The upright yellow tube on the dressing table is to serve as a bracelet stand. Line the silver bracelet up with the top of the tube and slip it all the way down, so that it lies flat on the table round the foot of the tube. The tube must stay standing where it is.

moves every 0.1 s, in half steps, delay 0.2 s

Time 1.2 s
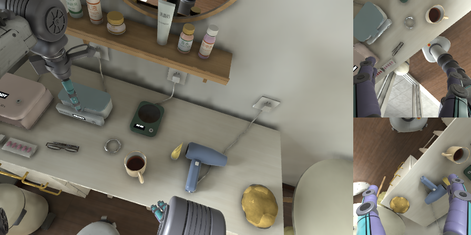C559 R514601251500600499451501587083t500450596i508549597m492549597e497565198 L458589317500600501550501413083t500550596i508451597m492451597e440555266

hold
R500504500 L500504500
R500518500e500518500 L500518500e500518500
R500534500e500536500 L500534500e500536500
R500544500e501542498 L500544500e501542498
R498548499e501538498 L500548500e501540498
R499546497e501538498 L499546497e499538497
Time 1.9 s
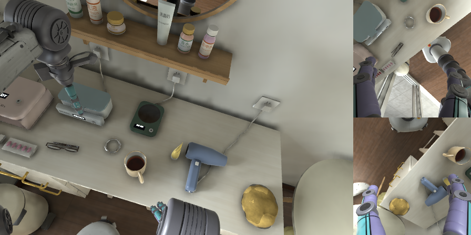C559 R514608251500600499451501587083t500450596i508549597m492549597e497571198 L458596317500600500550501413083t500550596i508451597m492451597e440561266

R501538498e500540500 L499538497e498540499
R500538500e500542500 L500536500e500542500
R500536500e499542502 L500536500e501542503
R500526500e497538503 L500526500e499540502
Re499520502
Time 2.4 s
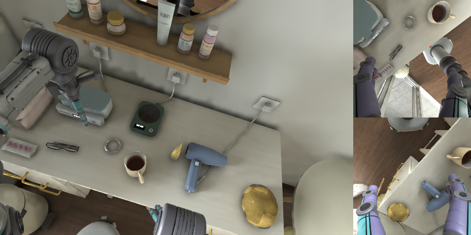C559 R514621251500600499451501587083t500450596i508549597m492549597e497582198 L458608317500600500550501413083t500550596i508451597m492451597e440572265

hold
hold
hold
hold
L502508501500510500500t500498500i500502500m500502500e506502500
L505516504500524500500t500495500i500505500m500505500e513504499
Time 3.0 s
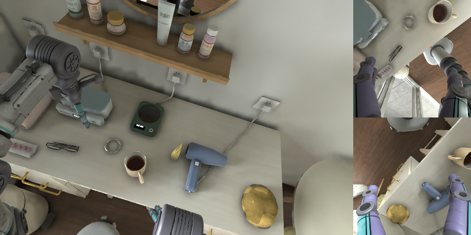C559 R514621251500600499451501587083t500450596i508549597m492549597e497584198 L458608317500600500550501413083t500550596i508451597m492451597e440575266

L507528509500542500500t500495500i500505500m500505500e519506501
L510542513500558500500t500495500i500505500m500505500e522508505
L512550514500566500500i500502500m500502500e511508511
L512552514501566498500t500489502i500509502m500509502e498506516
L512554514501566498500t500501500i500501500m500501500e491504522
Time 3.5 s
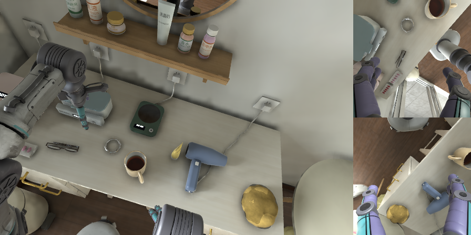C559 R514621251500600499451501587083t500450596i508549597m492549597e497585198 L460616320499600500515501401076t500544596i508457597m492457597e444577267

L512554514500566500500t500499500i500501500m500501500
L511554511500566500500t500488501i500510501m500510501
L509556510500566500500t500501499i500499499m500499499
L509556510500566500500t500494500i500504500m500504500
L510554508500566500500t500507498i500494498m500494498
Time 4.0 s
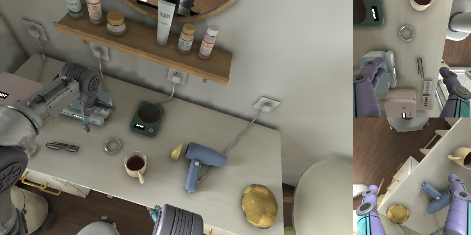C559 R514621251500600499451501587083t500450596i508549597m492549597e497585198 L464631323500600500453500412061t500536598i508464598m492463598e441578274

L508554508501564498500t500505499i500496499m500496499
L506556507501564498500
L506556507500566500500
L506556507500566500500
L504556506500566500500
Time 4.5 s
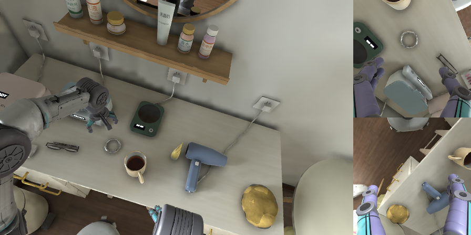C559 R514621251500600499451501587083t500450596i508549597m492549597e497585198 L466647326500600500410500457070t500541596i508460597m492460597e439583283

L503556503500566500500
L503556503500564500500
L503556503500564500500
L501556503500566500500
L502556501500566500500
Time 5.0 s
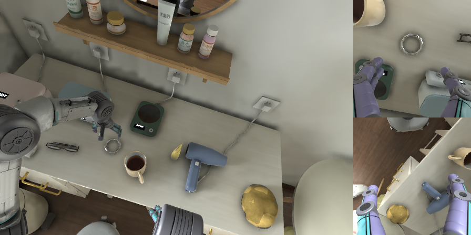C559 R514621251500600499451501587083t500450596i508549597m492549597e497585198 L467663327500600500402500518071t500542596i508459597m492459597e437590293

L502554501501566498500
L500548500501562498500
L500534500500548500500
L500520500502530501500
L500510500502514501500
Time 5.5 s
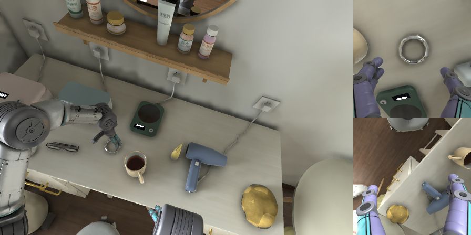C559 R514621251500600499451501587083t500450596i508549597m492549597e497585198 L467678327500600500430500571071t500542596i508459597m492459597e436599300

L498502499500504500500
hold
hold
L499524502
L498550504498500499500
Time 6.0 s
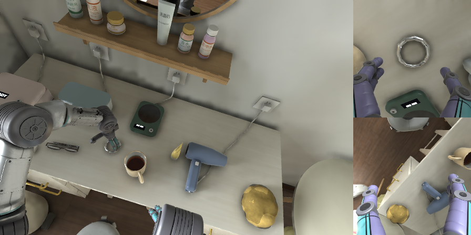C559 R514621251500600499451501587083t500450596i508549597m492549597e497585198 L467679328500600500437500578071t500542596i508459597m492459597e436599300

L498558504
L499554502
L500540500
L500524500
hold
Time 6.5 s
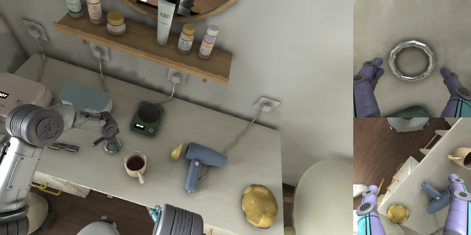C559 R514621251500600499451501587083t500450596i508549597m492549597e497585198 L467692328500600499437501578071t500542596i508459597m492459597e440608304

L500504500498500499500t500497500i500502500m500502500
Lt500494500i500505500m500505500
hold
L498504499i500506500m500506500
L498504499t500494501i500506500m500506500
Li500506500m500506500
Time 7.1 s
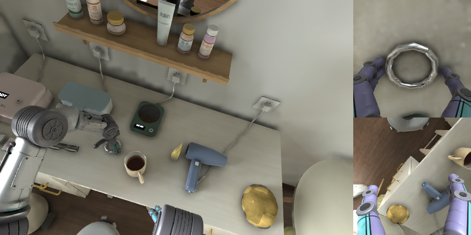C559 R514621251500600499451500587083t500450596i508549597m492549597e497585198 L467694328501600499437501578069t500542595i508462596m492462596e440609304

Lt500497502i500502501m500502501
Lt500491502i500506501m500506501
Lt500490502i500506501m500506501
Lt500490501
hold
Li500506500m500506500
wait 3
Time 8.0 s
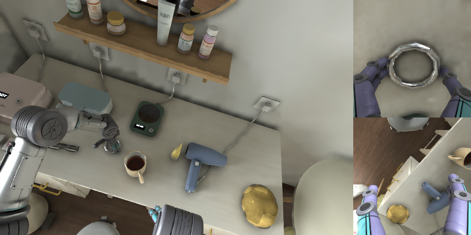C559 R514621251500600499451501587083t500450596i508549597m492549597e497585198 L467694328501600499438501578063t500540596i508466596m492466596e440609304

L498502499t500490500i500506500m500506500
hold
L500498500
L500494500
L500488500t500491501i500507500m500507500
L499476497
L501462498
L500436500503504499500
L501410498504510495500
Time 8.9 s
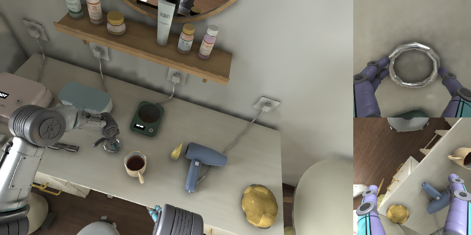C559 R514621251500600499451501587083t500450596i508549597m492549597e497585198 L467690328501600499437501578062t500539596i508466596m492466596e438605303

L505398498506520490500
L512398498507526488500
L528406494508528486500
L549416492509530484500
L569436490509530484500
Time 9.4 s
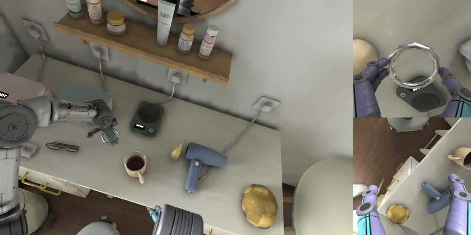C559 R514621251500600499451501587083t500450596i508549597m492549597e497585198 L469665328509600503451501587062t500539596i508466596m492466596e428593296

L585456488506528485500
L594474487504528484500
L599486487505528483500
L599494487503528482500
L600496487502528484500
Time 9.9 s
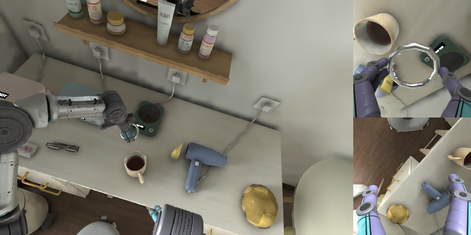C559 R514621251500600499451501587083t500450596i508549597m492549597e497585198 L494651324526596505480501598062t500539596i508466596m492466596e437594296

L600498487502530484500
L599500487501530483500
L594500487501528483500
L584500489501526483500
L561500493499520487500
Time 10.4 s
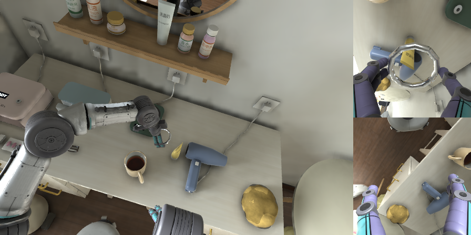C559 R514621251500600499451501587083t500450596i508549597m492549597e497585198 L519651321540592497505501600062t500539596i508466596m492466596e456605296

L538500496499514491500
L518498499
L504498500499502497500
hold
hold
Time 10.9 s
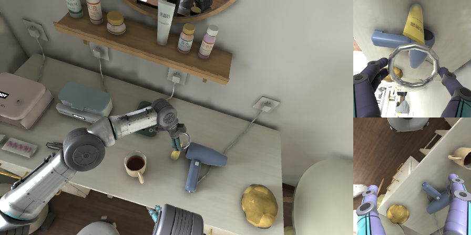C559 R514621251500600499451501587083t500450596i508549597m492549597e497585198 L532651319547588490520500598062t500539596i508466596m492466596e465614293

hold
hold
L500514500502500505500
L500528500502500510500
L500534500501500507500
L499534502
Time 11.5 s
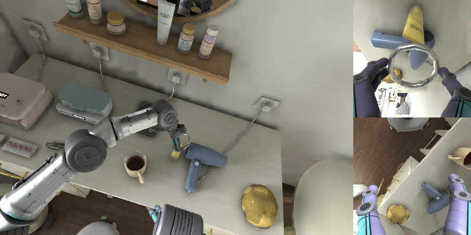C559 R514621251500600499451501587083t500450596i508549597m492549597e497585198 L532654319544589491520500598062t500539596i508466596m492466596e466616293

L500528500
L500522500
L500520500
L498522499
L498522499
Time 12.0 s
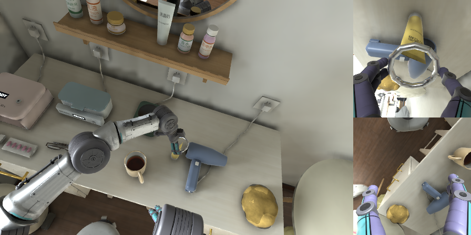C559 R514621251500600499451501587083t500450596i508549597m492549597e497585198 L532662319543590491520500598062t500539596i508466596m492466596e467619293

L500520500
L500522500
L501526498499500497500
L500530500499498493500
L500534500499498491500
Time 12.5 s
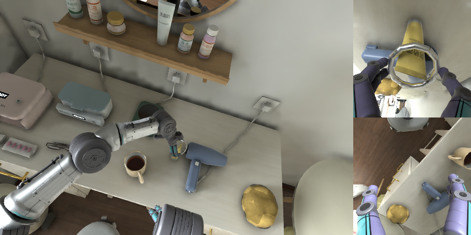C559 R514621251500600499451501587083t500450596i508549597m492549597e497585198 L532669319544589491520501598062t500539596i508466596m492466596e466622294

L498540499499500491500
L498542499499500491500
L499542502499500493500
L500542500
L500542500499500497500
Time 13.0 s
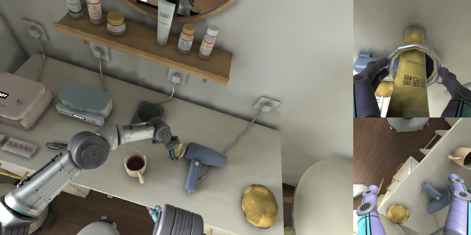C559 R514621251500600499451501587083t500450596i508549597m492549597e497585198 L532680319551585490519500598062t500539596i508466596m492466596e464626297

L501540498
L498530499
L498520499
hold
hold
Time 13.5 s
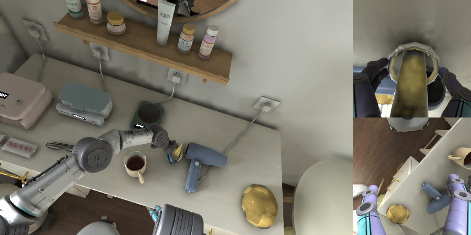C559 R514621251500600499451501587083t500450596i508549597m492549597e497585198 L532689319552585489519500598062t500539596i508466596m492466596e465633296

hold
hold
L497504501t500493501i500505501m500505501
L497508501t500498500i500502500m500502500
L498508499t500501500i500499500m500499500
L498504499
